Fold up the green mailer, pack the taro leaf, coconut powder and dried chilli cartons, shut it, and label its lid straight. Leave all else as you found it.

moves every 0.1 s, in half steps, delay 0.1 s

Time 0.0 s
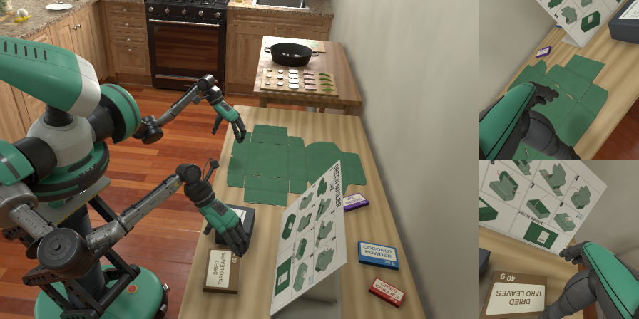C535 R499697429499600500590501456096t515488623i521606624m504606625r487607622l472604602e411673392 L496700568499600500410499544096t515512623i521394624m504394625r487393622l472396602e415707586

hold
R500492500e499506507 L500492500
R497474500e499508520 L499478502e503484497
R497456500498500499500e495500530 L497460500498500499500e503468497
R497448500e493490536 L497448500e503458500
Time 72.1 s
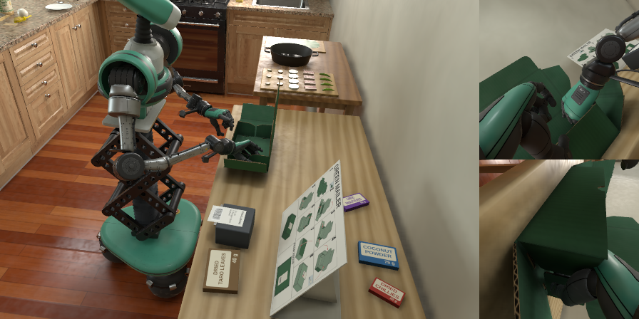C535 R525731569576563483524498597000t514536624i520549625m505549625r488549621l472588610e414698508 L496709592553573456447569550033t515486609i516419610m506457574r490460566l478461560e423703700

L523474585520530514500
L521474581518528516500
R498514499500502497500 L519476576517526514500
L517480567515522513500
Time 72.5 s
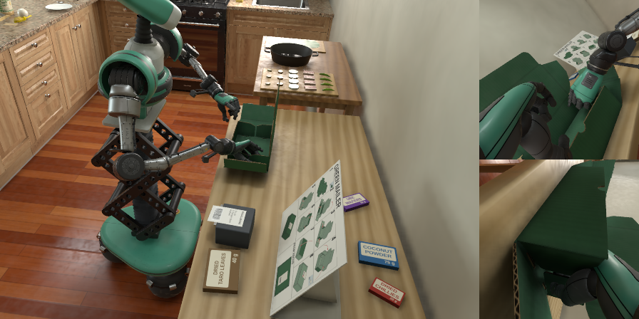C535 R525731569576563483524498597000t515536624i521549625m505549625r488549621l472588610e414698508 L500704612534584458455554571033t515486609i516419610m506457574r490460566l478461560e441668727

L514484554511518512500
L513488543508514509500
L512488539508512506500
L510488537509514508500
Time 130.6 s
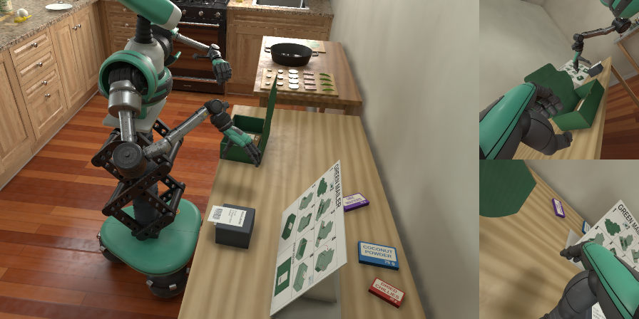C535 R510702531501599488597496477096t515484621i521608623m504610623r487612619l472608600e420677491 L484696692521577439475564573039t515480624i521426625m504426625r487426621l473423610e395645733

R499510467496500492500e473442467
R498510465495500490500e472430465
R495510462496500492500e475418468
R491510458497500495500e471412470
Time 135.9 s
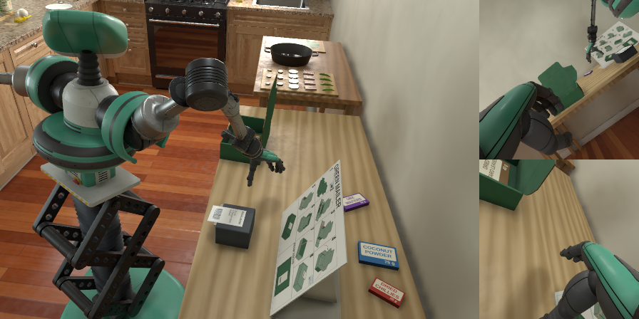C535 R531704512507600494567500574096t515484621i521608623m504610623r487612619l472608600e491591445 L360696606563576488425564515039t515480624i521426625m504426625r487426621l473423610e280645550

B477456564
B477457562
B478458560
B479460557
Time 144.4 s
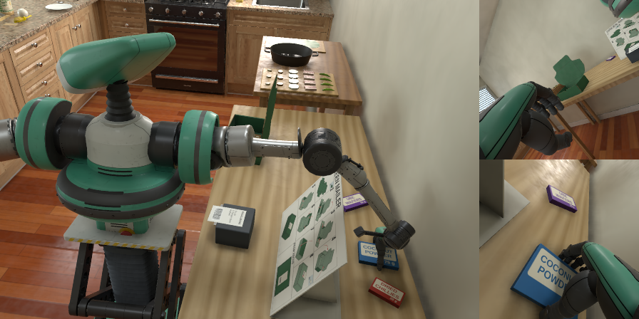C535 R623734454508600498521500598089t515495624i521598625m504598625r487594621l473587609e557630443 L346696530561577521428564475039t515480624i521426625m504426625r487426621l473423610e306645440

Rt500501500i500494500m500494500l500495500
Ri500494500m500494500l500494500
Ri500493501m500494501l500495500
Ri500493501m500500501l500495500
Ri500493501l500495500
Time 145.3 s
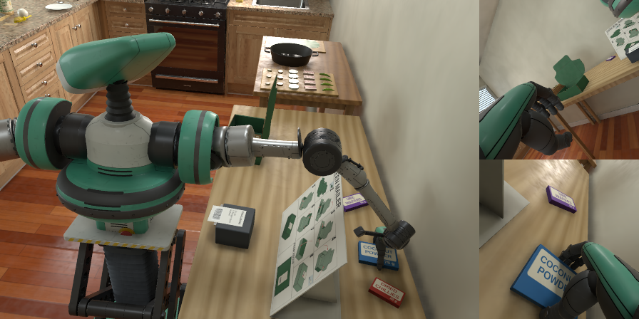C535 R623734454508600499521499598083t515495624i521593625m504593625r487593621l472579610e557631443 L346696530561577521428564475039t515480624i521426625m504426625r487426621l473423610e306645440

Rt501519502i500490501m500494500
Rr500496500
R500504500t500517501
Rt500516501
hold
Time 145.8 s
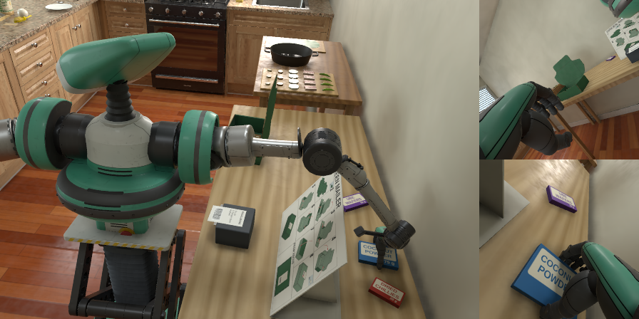C535 R623734454508600499521500598079t515498625i521592626m504592625r487592621l473589609e557630443 L346696530561577521428564475039t515480624i521426625m504426625r487426621l473423610e306645440

R500502500
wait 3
R500474500
R500444500
R502412504
R500400513t498516501i500490500
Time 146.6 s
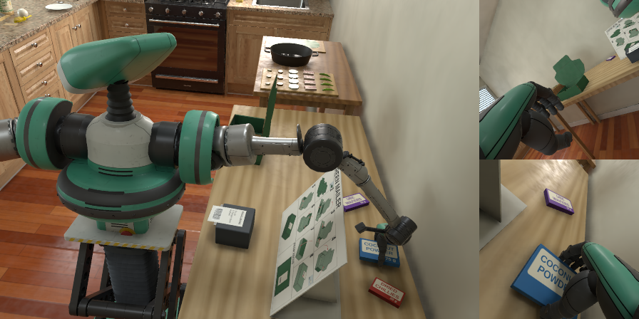C535 R623726454508600498521500598079t515498625i521592626m504592625r487592621l473589609e555621442 L346696530561577521428564475039t515480624i521426625m504426625r487426621l473423610e306645440

R503410542
R509434573
R514458595
R514470604
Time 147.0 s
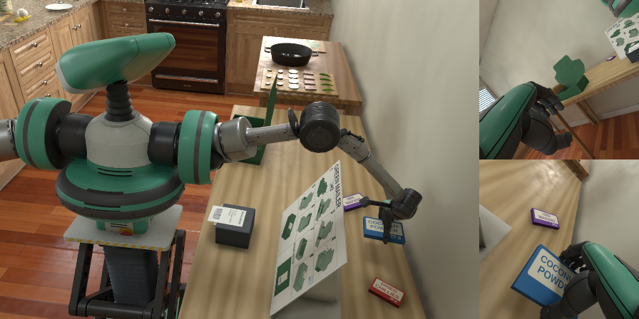C535 R624709465508600498521500598079t514498624i521591625m504592625r487592621l473589609e552611445 L346696529561577521428564475039t515480624i521426625m504426625r487426621l473423610e306645440

R513476605
R513476605
R511476604501498498500
R509476604
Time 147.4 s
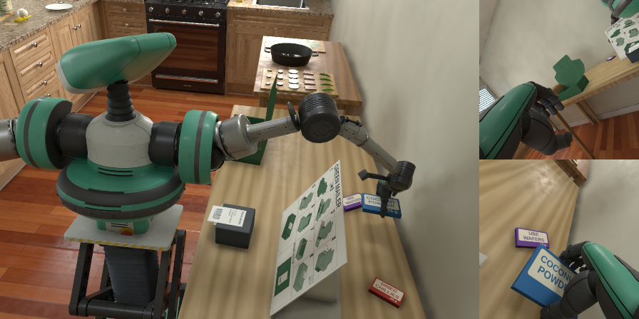C535 R627705485508600498521501598079t514498624i521591625m504592625r487592621l473589609e552611451 L346696530561577521428564475039t515480624i521426625m504426625r487426621l473423610e306645440

R497476605
R482478605
R461482598
R445484590
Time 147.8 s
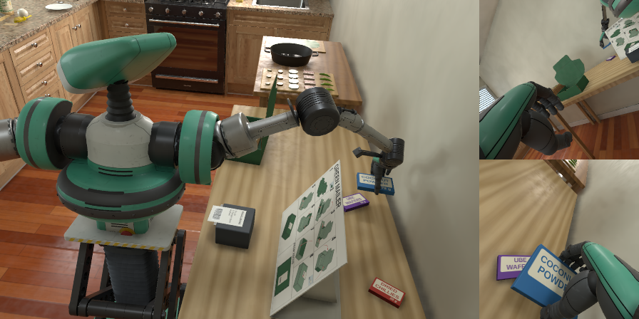C535 R625700511508600498520500598079t514498624i521591625m504592625r487592621l473589609e552609462 L346696530561577521428564475039t515480624i521426625m504426625r487426621l473423610e306645440

R428488578
R416492568
R407496557t500516501r501496501
R403496549
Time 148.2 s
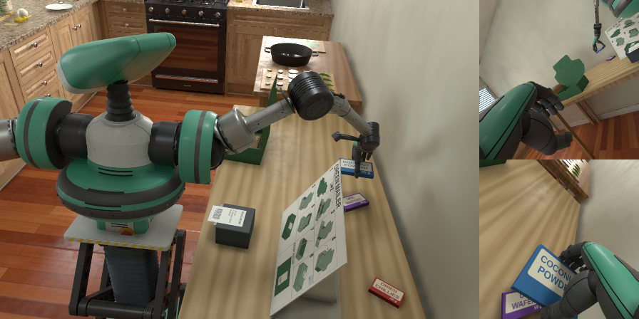C535 R609698527509600498520500598079t514498624i521591625m504592625r487592621l473589609e546600466 L346696530561577521428564475039t515480624i521426625m504426625r487426621l473423610e306645440

R399500535
R396502524i500491501r500497500
R393506509499498502500
R392508498
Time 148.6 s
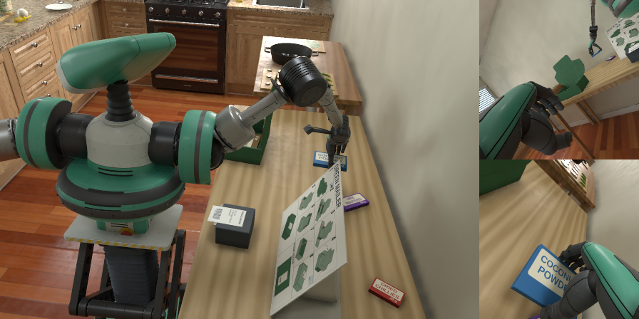C535 R587699534509600498520500598079t514497624i521591626m504592625r488591622l473589609e540592464 L346696530561577521428564475039t515480624i521426625m504426625r487426621l473423610e306645440

R393510488
R394510483
R395512479
R395512479
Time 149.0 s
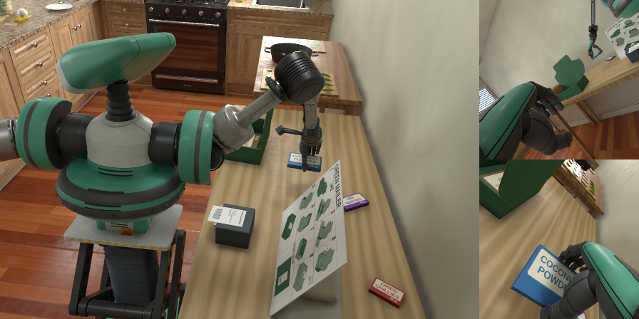C535 R564701532509600498520500598079t514497624i521591626m504592625r488591622l473589609e538589455 L346696530561577521428564475039t515480624i521426625m504426625r487426621l473423610e306645440

R395512479
R402510480500498500500
R439506488
R480502496
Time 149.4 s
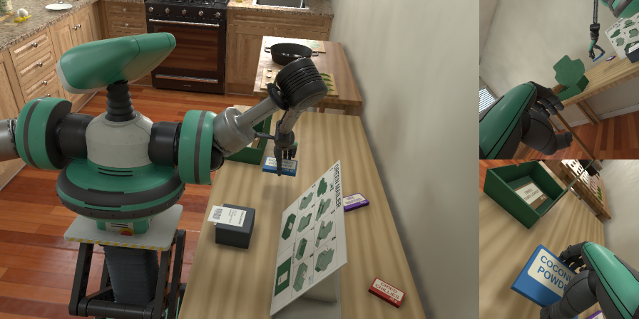C535 R542703528509600498519500598079t515497624i521591626m504592625r488591622l473589609e540591449 L346696530561577521428564475039t515480624i521426625m504426625r487426621l473423610e306645440

hold
Rt501516501
hold
hold
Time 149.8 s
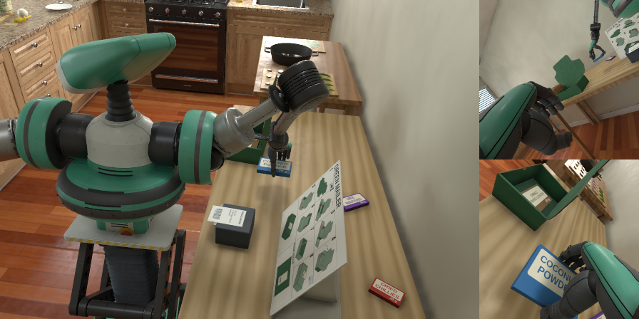C535 R542704527509600498519500598079t515497624i521591626m504592625r488591622l473589609e540591450 L346696530561577521428564475039t515480624i521426625m504426625r487426621l473423610e306645440

hold
R502500501500504500500
R506502502500510500500e510510495
R506506502500514500500e518522491
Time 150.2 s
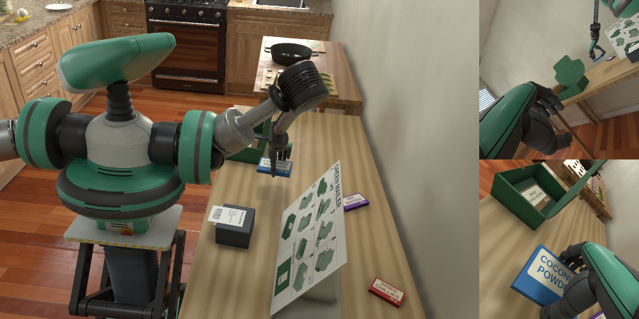C535 R542704528509600498523500597079t516497624i521591626m504592625r488591622l473589609e541592449 L346696530561577521428564475039t515480624i521426625m504426625r487426621l473423610e306645440

R506510502499518502500e526534485
R500512503499518502500e532548480
R493514505498516499500e538562477
R485516508498514499500e541576480
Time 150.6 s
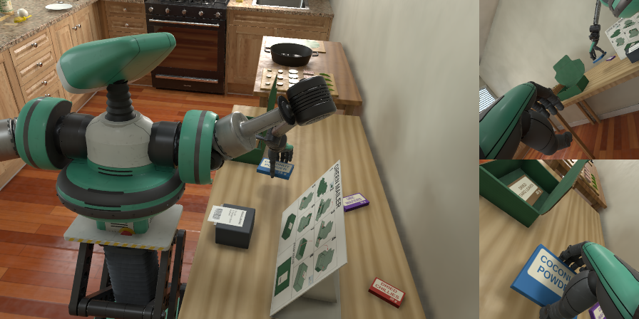C535 R542707528508600496535501594079t516497624i521591626m504592625r488591622l473589609e547602445 L346696530561577521428564475039t515480624i521426625m504426625r487426621l473423610e306645440

R478518510499512502500e540588481
R471518512499510502500e536592489
R463518516497508500500t499516501m501495500e531594503
R455518519498506499500e527592515
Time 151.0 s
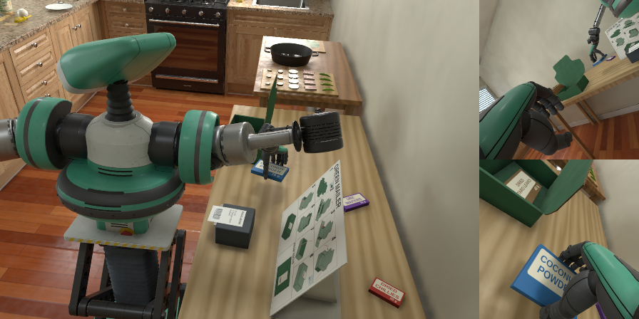C535 R537710530507600494541503591079t516497624i521591626m504592625r488591622l473589609e554616443 L346696530561577521428564475039t515480624i521426625m504426625r487426621l473423610e306645440

R445518522498504499500e522588527
R438514524499500502500e513580540
R428510526499496502500e509566552
R423504526497492500500
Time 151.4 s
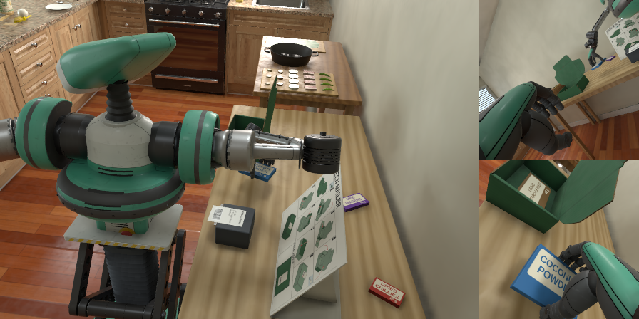C535 R523714536506600493542504591079t515497624i521591626m504592626r488591622l473589609e559639452 L346696530561577521428564475039t515480624i521426625m504426625r487426621l473423610e306645440

R420500524497488500500
R424494522499484502500e495530561
R430488517499484502500e495512556
R436482514499482502500e492502553
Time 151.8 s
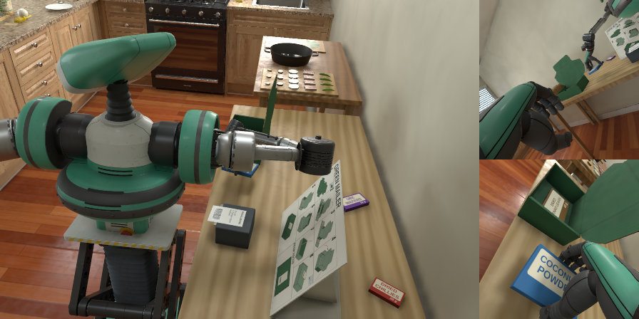C535 R509714540507599492535505594079t515497624i521591626m504592626r488591622l473589609e558646461 L346696530561577521428564475039t515480624i521426625m504426625r487426621l473423610e306645440

R445484509497484500500e494498545
R458484506500486500500e493494533
R469486505500488500500e496492523
R479488503499490502500e496494515
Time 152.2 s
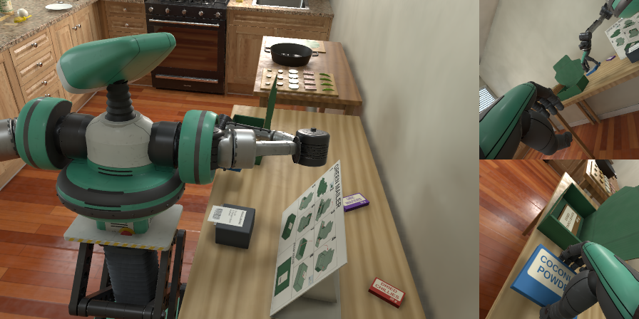C535 R497710542508599492522506597079t515497624i521591626m504592626r488591622l473589609e557645472 L346696530561577521428564475039t515480624i521426625m504426625r487426621l473423610e306645440

R489492501499494502500e499492507
R494494500e499494504
hold
hold
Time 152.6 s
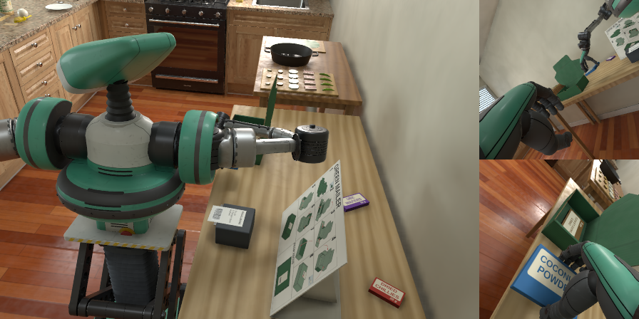C535 R495709542508599491520507598079t515497624i521591626m504592626r488591622l473589609e556644473 L346696530561577521428564475039t515480624i521426625m504426625r487426621l473423610e306645440

hold
R513484537
R524470573503500500500
R529464590
